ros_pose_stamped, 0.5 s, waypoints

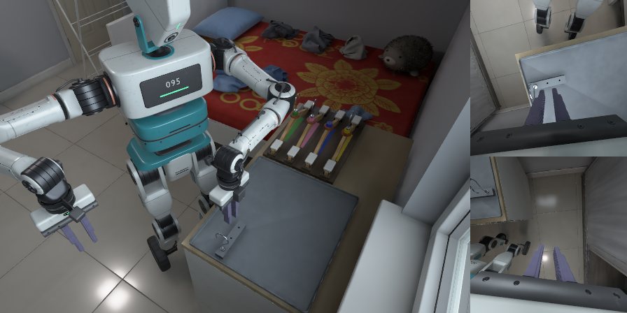R 398 -403 1028, 0 0 -100, 17 -99 0, 26. L 481 -9 924, -1 0 -100, -33 95 1, 20. Base. Camera 988 -308 1772, -60 38 -70, 55 84 -2
right_pose: {position: {x: 0.3978, y: -0.4034, z: 1.0283}, orientation: {x: -0.996, y: -0.086, z: 0.001, w: 0.000}}
right_gripper: {position: 0.0261}
left_pose: {position: {x: 0.4812, y: -0.0087, z: 0.9237}, orientation: {x: 0.166, y: -0.986, z: -0.002, w: 0.003}}
left_gripper: {position: 0.0197}
base: {forward: 0.0000, left: 0.0000, turn_left: 0.000}

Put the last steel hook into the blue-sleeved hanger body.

right_pose: {position: {x: 0.3977, y: -0.4037, z: 1.0283}, orientation: {x: -0.996, y: -0.086, z: 0.001, w: 0.001}}
left_pose: {position: {x: 0.5011, y: -0.0595, z: 0.9164}, orientation: {x: 0.227, y: -0.974, z: 0.002, w: -0.001}}
base: {forward: 0.0000, left: 0.0001, turn_left: 0.000}
